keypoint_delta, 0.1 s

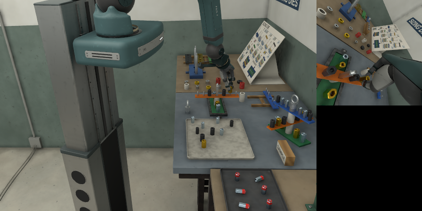R 313 560 1252, 22 97 -14, 54 0 84, 5, tips 15 32 124, 16 59 125, 7 44 64. Base. Camera 662, -2 46 89, 100 4 0

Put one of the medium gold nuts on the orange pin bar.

R500512500503500504498500496t500510497i502490497m500500500 B500500500
